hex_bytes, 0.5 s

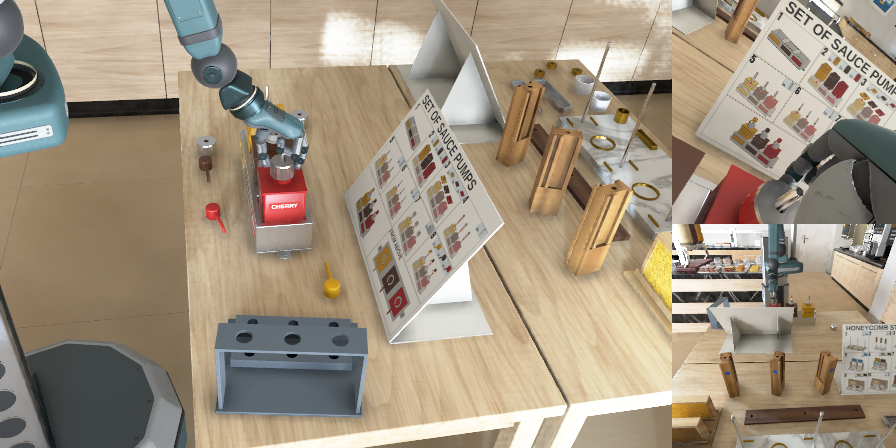R -51 745 1069, 0 100 7, 100 0 -4, 26, tips 14 19 124, 15 75 125, 7 45 64. Base. Camera 1723, 4 64 77, 100 -7 0

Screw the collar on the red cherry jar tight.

800800800800800800D4B6E788180190E7808018007FF823800800800
